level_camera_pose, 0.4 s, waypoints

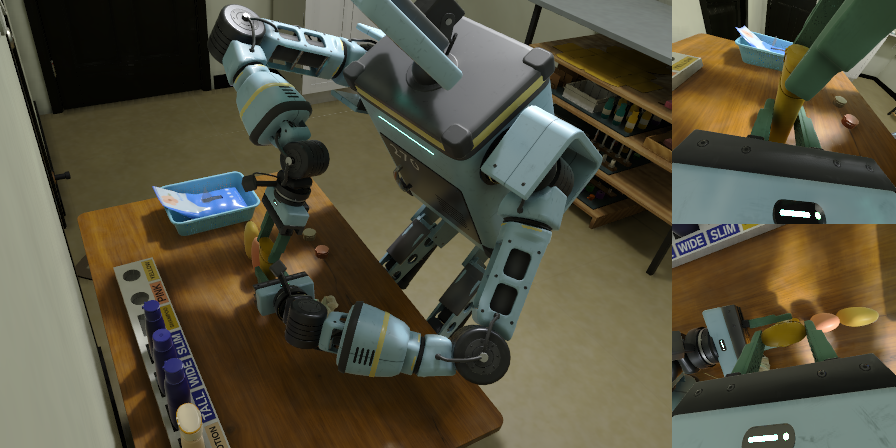R -80 766 873, -31 94 -14, -42 0 91, 56. L -82 833 872, -41 24 88, 90 0 43, 28. Base. Camera 1598, 5 62 78, 100 -7 0
R480692468469594486458500591056 L480708468459524588590500543028 B500500500

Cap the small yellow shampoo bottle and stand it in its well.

R480691468470594486457500590046 L480709468458524587590500544065 B501501501
